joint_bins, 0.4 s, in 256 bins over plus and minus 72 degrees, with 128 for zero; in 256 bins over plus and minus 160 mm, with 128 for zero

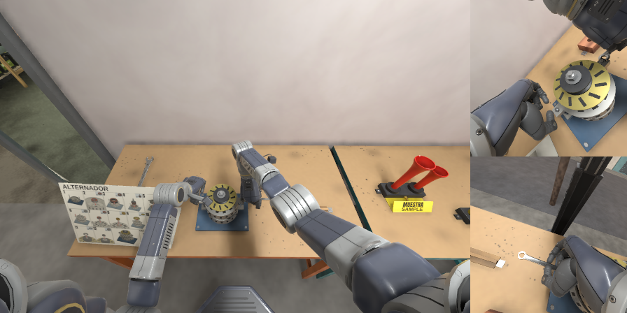R joints -18 55 -16 15 13 -103 -143, 475 -103 120, 10 -36 -93, -98 10 -14, 1, tips 17 34 107, 19 55 108, 6 45 62, -10 43 56, -22 42 50. L joints 3 3 -8 94 8 -61 -12, 476 143 149, 0 0 -100, -96 27 0, 8, tips 18 -31 106, 18 -64 108, 6 -44 74, -10 -41 66, -22 -39 60. Torso joints 831. Base. Head 0 50. Camera 111 0 838, 64 0 -77, 0 -100 0

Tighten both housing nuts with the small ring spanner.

127 128 128 128 128 128 128 0 128 128 128 128 128 128 128 128 128 128 128 128 128 128 128 128 128 128 128 128 128 128 20 128 128 128 128 128 128 128 128 128 128 128 128 128 128 128 128 128 128 128 128 128
